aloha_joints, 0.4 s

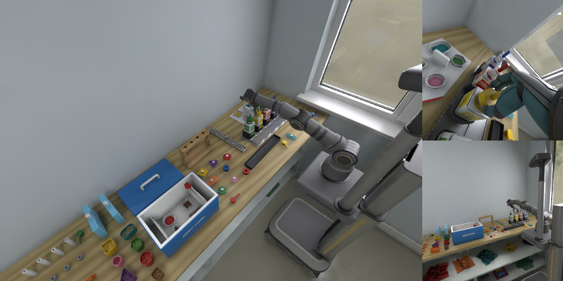R joints -11 63 -20 33 -19 92 101, 613 -57 155, 0 0 -100, -17 -99 0, 30, tips 9 18 104, 22 60 105, 5 61 105. Torso joints 581. Base. Camera 30 867 1059, 52 -44 -74, -70 -71 -6
[-0.194, 1.095, -0.343, 0.579, -0.329, 1.612, 1.760, 0.37, 0.009, 0.018, 0.104, 0.022, 0.060, 0.105, 0.005, 0.061, 0.105, 0.581, 0.000, 0.000, 0.000]

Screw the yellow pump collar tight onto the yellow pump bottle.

[-0.194, 1.095, -0.344, 0.582, -0.328, 1.619, 1.767, 0.40, 0.009, 0.017, 0.104, 0.022, 0.062, 0.105, 0.005, 0.063, 0.105, 0.581, 0.000, 0.000, 0.000]
